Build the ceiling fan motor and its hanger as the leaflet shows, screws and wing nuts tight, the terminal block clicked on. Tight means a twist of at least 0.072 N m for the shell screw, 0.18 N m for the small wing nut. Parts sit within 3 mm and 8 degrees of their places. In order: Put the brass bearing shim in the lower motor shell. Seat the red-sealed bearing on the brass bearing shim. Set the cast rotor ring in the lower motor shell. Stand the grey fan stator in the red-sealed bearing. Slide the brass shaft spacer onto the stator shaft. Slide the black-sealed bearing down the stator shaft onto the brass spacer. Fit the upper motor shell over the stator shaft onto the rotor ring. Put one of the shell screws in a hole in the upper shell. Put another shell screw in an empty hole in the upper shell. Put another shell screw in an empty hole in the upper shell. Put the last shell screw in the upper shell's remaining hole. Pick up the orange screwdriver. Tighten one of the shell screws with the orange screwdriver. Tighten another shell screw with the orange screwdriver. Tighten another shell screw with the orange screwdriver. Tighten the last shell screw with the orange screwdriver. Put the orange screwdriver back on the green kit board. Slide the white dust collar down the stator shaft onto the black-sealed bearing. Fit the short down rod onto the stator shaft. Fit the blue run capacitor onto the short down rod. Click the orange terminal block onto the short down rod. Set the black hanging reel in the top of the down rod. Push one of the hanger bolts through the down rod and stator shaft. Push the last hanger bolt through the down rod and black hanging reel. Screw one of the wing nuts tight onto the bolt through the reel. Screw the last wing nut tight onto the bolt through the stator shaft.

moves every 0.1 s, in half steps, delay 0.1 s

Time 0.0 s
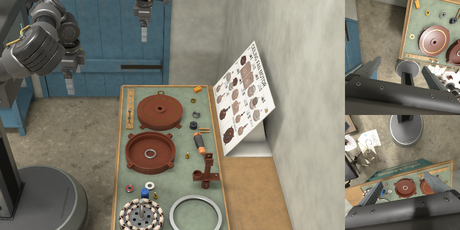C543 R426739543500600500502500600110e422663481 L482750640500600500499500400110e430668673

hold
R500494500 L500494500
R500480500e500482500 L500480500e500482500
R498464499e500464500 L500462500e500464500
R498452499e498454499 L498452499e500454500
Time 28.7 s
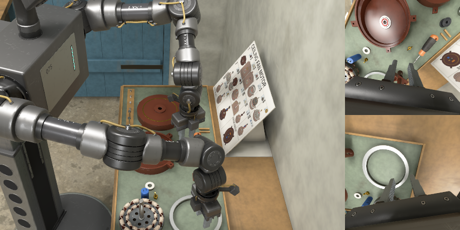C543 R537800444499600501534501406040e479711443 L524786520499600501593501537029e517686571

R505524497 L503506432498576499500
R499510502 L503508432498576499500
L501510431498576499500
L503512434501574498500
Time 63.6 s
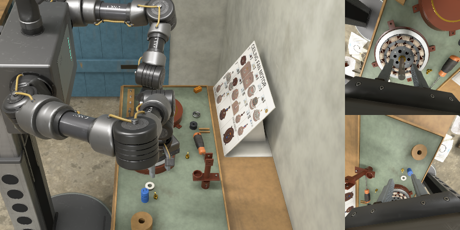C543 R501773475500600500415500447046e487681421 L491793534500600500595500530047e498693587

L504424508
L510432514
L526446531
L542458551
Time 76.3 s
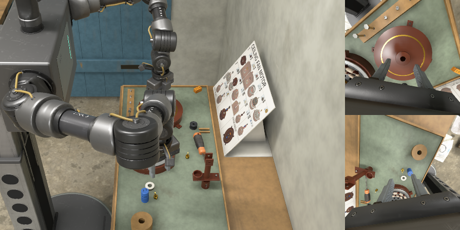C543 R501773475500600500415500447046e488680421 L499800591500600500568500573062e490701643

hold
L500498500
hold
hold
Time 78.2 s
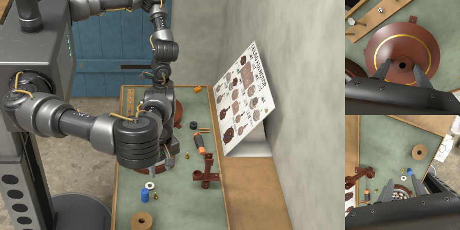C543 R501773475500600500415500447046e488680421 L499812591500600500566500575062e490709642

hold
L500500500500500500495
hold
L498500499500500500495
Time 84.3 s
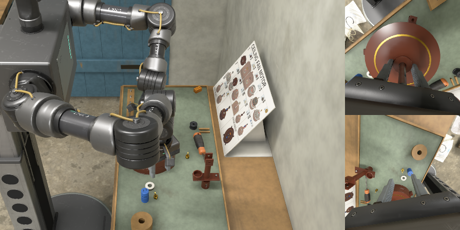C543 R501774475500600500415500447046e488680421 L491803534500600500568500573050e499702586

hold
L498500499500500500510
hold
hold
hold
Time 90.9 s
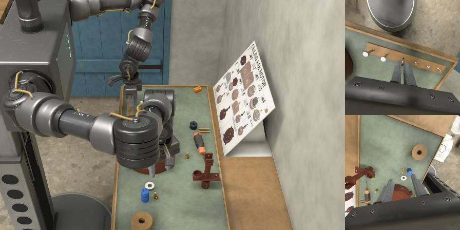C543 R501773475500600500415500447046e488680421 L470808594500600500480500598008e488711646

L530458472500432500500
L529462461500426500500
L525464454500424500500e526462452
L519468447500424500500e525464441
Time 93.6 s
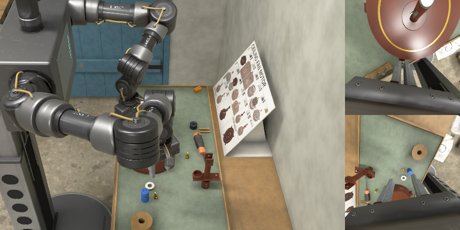C543 R501773475500600500415500447046e488680421 L471801552500600500432500427008e500706599

L500508500
L498510499
L498510499
L500510500
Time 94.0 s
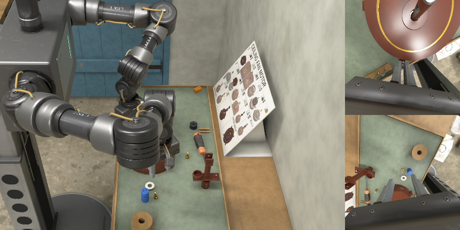C543 R501773475500600500415500447046e488680421 L471803552500600500432500427008e499708599

L500510500e501502498
L499510502
L500510500
L500510500
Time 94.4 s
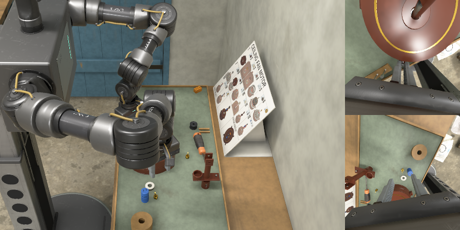C543 R501773475500600500415500447046e488680421 L471805552500600500432500427008e499710599

L498510499
L498508499
L500500500
hold
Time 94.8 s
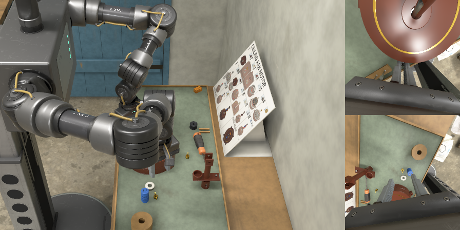C543 R501773475500600500415500447046e488680421 L471805552500600500432500427008e499710599

hold
hold
hold
hold
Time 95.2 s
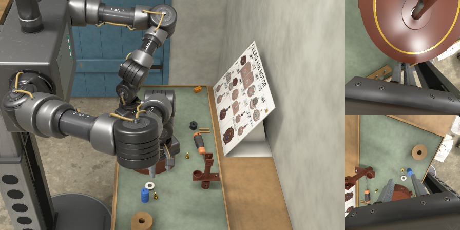C543 R501773475500600500415500447046e488680421 L471806552500600500432500427008e499710599

L497496501
L497492501
L500488500
L500484500
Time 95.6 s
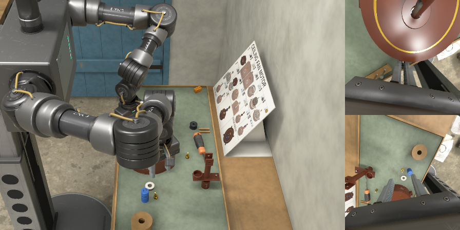C543 R501773475500600500415500447046e488680421 L471804552500600500432500427008e499709599

L500486500
L500490500
hold
hold
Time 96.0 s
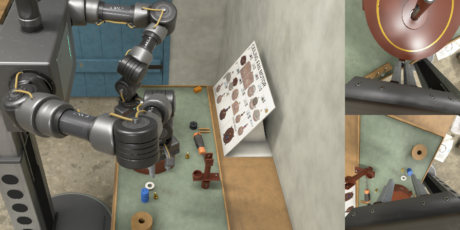C543 R501773475500600500415500447046e488680421 L471802552500600500432500427008e499707599

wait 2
L500502500
L500504500
L502506501
L502508501
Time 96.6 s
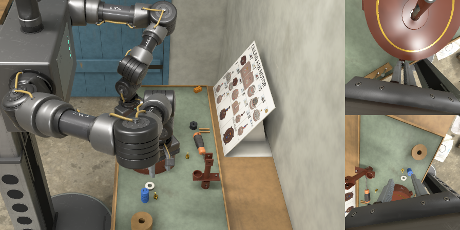C543 R501773475500600500415500447046e488680421 L471803552500600500432500427008e499708599

L502510501
L500510500
L500510500
L500510500
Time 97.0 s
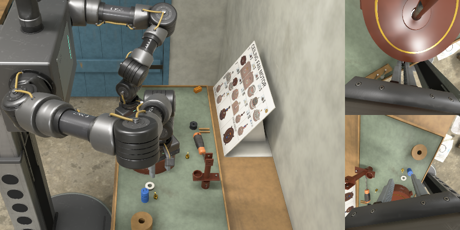C543 R501773475500600500415500447046e488680421 L471805552500600500432500427008e499710599

L498510499
L498508499
L498506499
L498506499
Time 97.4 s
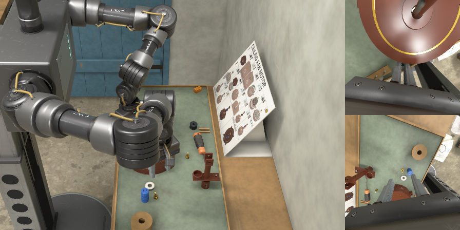C543 R501773475500600500415500447046e488680421 L471807552500600500432500427008e499712599

L498508499
L498508499
hold
L500502500
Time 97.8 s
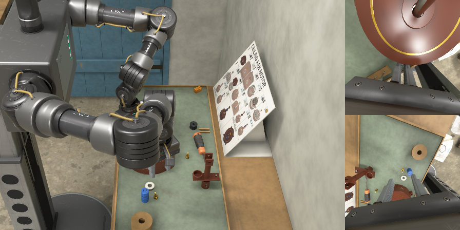C543 R501773475500600500415500447046e488680421 L471808552500600500432500427008e499713599

hold
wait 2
L500500500500500500513
hold
hold
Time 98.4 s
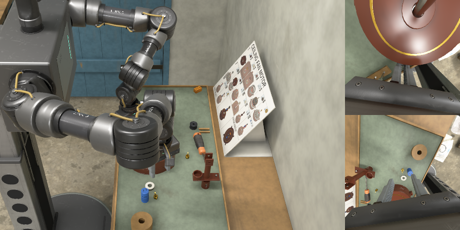C543 R501773475500600500415500447046e488680421 L471808552500600500432500427016e499713599

hold
L498496499
L498486499
L503470503
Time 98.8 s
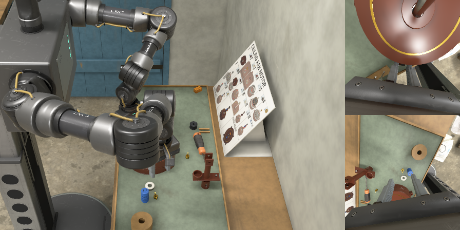C543 R501773475500600500415500447046e488680421 L471807552500600500432500427021e499712599

L508454507500502500500
L515442524500508500500
L528438549500516500500
L532446582500524500500e491438600
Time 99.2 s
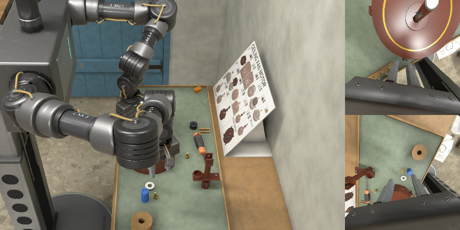C543 R501774475500600501415500447046e488680421 L474796557500600500427500431021e499702606

L524464607500526500500e480454620
L511482623500528500500
L496500629500528500500
L481518624502530501500
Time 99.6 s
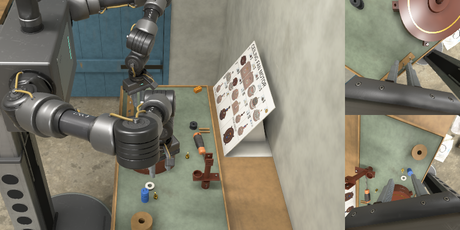C543 R501773475500600500415500447046e488680421 L477791582500600499415500447021e493696635

L467532615502530501500
L460548598502526501500
L456560572500522500500e449554572
L462558545500518500500
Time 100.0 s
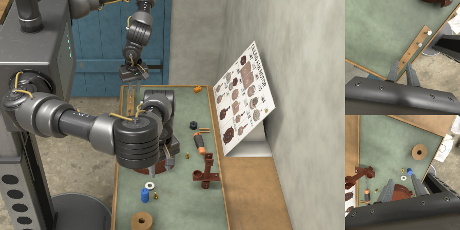C543 R501773475500600500415500447046e488680421 L469801603500600500406500465021e481705656

L476544522
L490526505502504501500
hold
hold
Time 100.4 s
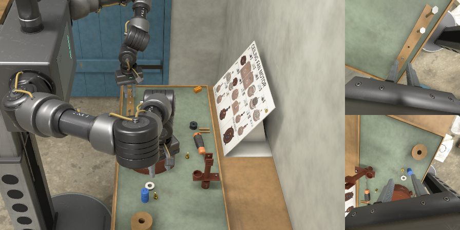C543 R501773475500600500415500447046e488680421 L466807606500600500405500470021e479711659

hold
hold
L500504500498510499500
L501510498498520499500
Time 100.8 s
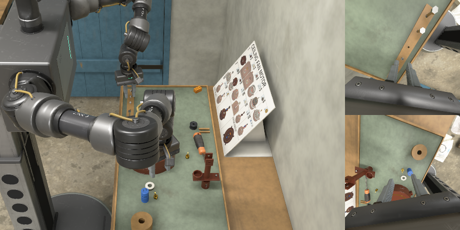C543 R501773475500600500415500447046e488680421 L466807606500600500404500472021e479712659

L502520501500528500500
L502528501500534500500
L500532500500526500500
L500532500501514498500
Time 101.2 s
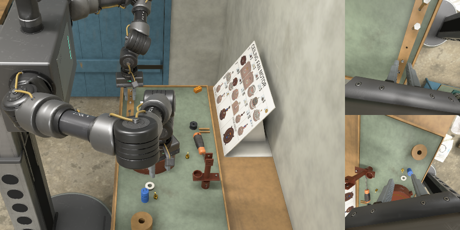C543 R501773475500600500415500447046e488680421 L467813606500600500400500493021e477716660

L500522500501506498500
L500512500
hold
hold
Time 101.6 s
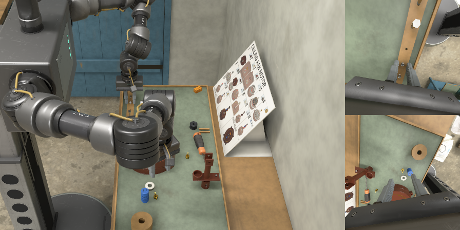C543 R501773475500600500415500447046e488680421 L467816606500600500400500496021e477719659

hold
L500500500500500500497
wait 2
L498498499500500500497
hold
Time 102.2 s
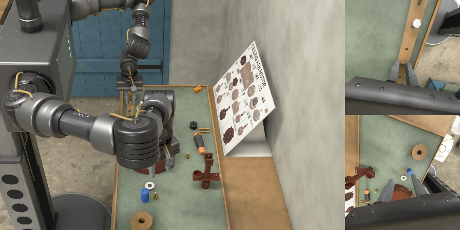C543 R501773475500600500415500447046e488680421 L467816606500600500400500495015e477719659

L500500500500500500497
hold
L500500500500500500497
hold
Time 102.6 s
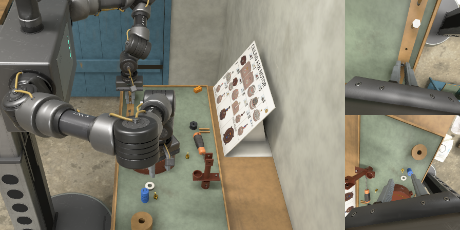C543 R501773475500600500415500447046e488680421 L467816606500600500400500496009e477719659

L500500500500500500497
hold
hold
L500498500
L500494500
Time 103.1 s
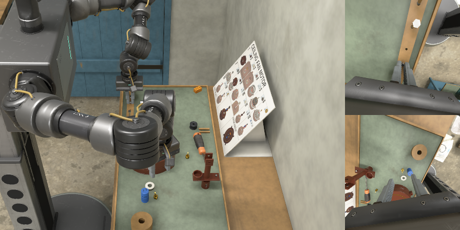C543 R501773475500600500415500447046e488680421 L467816606500600500400500496008e477719659

L500486500
L500478500
L506464494500504500500
L512448483500512500500
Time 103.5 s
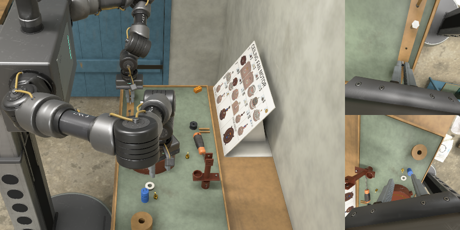C543 R501773475500600500415500447046e488680421 L467812606500600500400500496008e478715659

L527436469500520500500e534438467
L542430448500528500500
L556434432499532502500
L566444420501534503500
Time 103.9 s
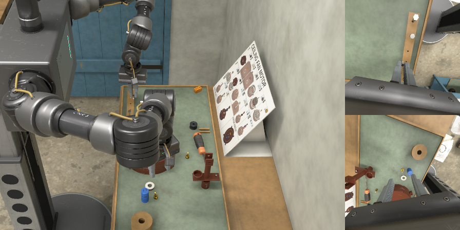C543 R501773475500600500415500447046e488680421 L474799597501600499401501513008e486702649

L571456416500534500500
L575464411500534500500
L576476409500534500500e534472414
L576486409500534500500
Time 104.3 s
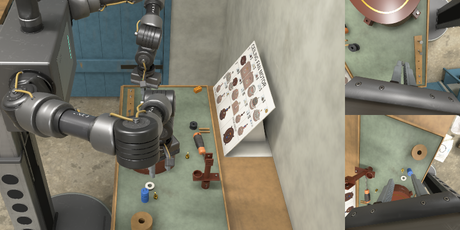C543 R501773475500600500415500447046e488680421 L489790579499600500407499537008e494695631

L575500411498534499500
L574518413498534499500
L564536426498532499500
L544550447501526498500
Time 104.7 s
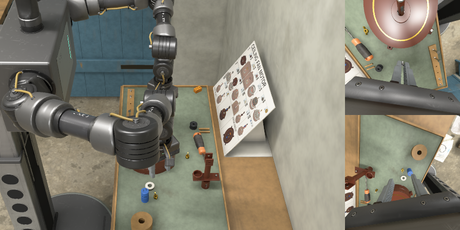C543 R501773475500600500415500447046e488680421 L505791560499600500419499559008e499697613

L528550467501518498500
L513536485499510497500
L504520499
hold
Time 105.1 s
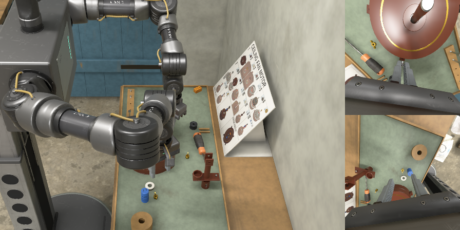C543 R501774475500600500415500447046e488680421 L510800553499600500427500568008e499702606

L499502502
hold
hold
hold
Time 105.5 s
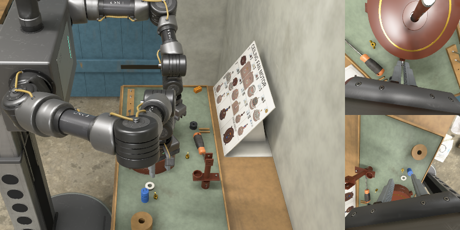C543 R501773475500600500415500447046e488680421 L510800554500600500427500568008e499703607

hold
hold
L500502500
hold
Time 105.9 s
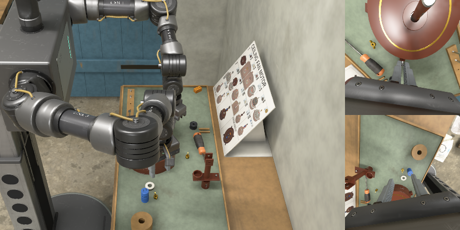C543 R501773475500600500415500447046e488680421 L510801554500600500427500568008e499703607

L500504500
L500506500
L500510500
L500510500
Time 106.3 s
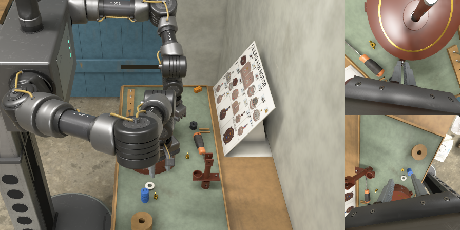C543 R501773475500600500415500447046e488680421 L510802554500600500427500568008e499704606

L497512501
L497512501
L500510500
L500508500
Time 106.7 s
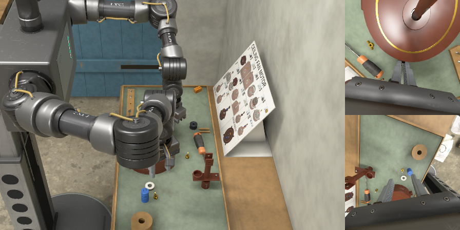C543 R501773475500600500415500447046e488680421 L510804554500600500427500568008e499706606

L500510500
L500510500e500498494
L498508499e501500496
L498508499e501506496
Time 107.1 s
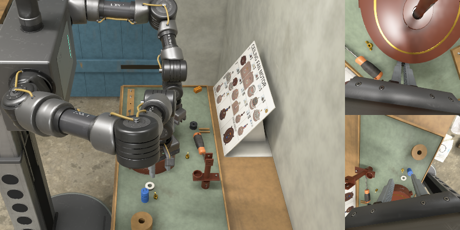C543 R501773475500600500415500447046e488680421 L510806554500600500427500568008e499706605

L497508501
L502504501
L499508502
L500506500
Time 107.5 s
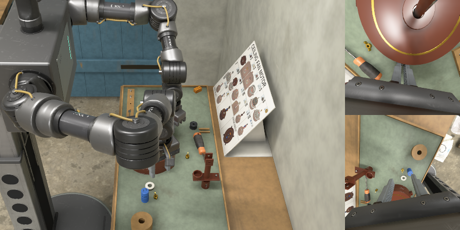C543 R501773475500600500415500447046e488680421 L510808554500600500427500568008e499708605

hold
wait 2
L500500500500500500513
hold
hold
